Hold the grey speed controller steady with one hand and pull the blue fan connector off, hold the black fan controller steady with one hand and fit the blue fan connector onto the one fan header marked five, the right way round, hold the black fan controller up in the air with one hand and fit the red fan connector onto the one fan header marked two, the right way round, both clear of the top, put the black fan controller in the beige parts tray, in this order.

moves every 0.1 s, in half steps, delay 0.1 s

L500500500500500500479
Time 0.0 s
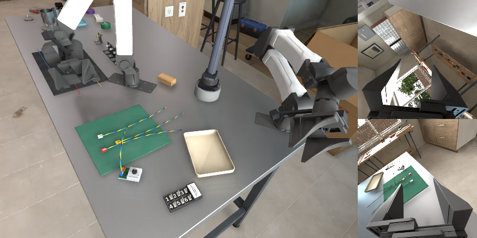C543 R430604389527539412405523481075 L589605340462533413576564491075

R502500495501498502500 L491502500499504498500
R504500489502494504500 L479504499500510496500
R507500479503486510500 L458506496497520490500
R512502465504478513460 L437508493496530482500
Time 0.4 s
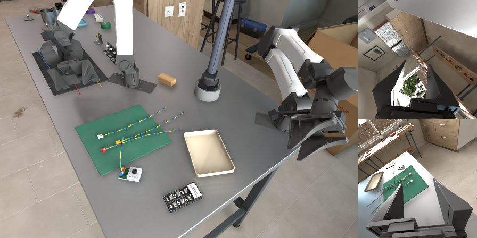C543 R431604387530540414405521477075 L585605340458534416577562486054

R517504452508470516460 L411508490491542476500
R523506442510464520468 L395506490489550472500
R528506433509458524500 L384502489488556470500
R532506429510454526500 L380500491488558470500
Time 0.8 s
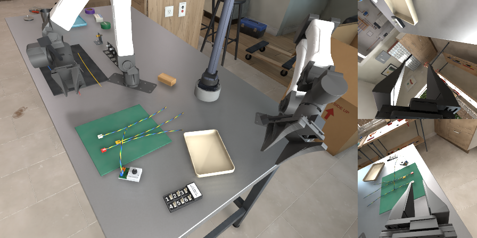C543 R435604376543549425411510455020 L565607338440538430578547458054

R533506426512452525500 L379504494488560470500
R534506428512452525500 L381512497490560469500
R536510427510450526500 L379514498492560469500
R537512429509450524500 L384514498492558469500
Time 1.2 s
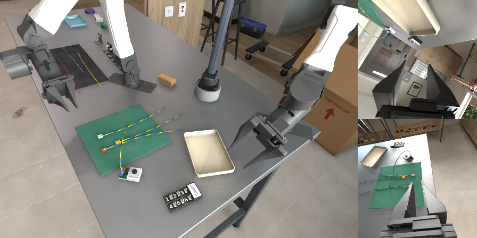C543 R441605361555563445429499429020 L541608336425547453562527427054

R540516427510450522500 L387518496493558468500
R543516428510450520500 L388518498493558468500
R543518428510450520500 L387520501493558468500
R542520431509452518500 L390520502492556466500
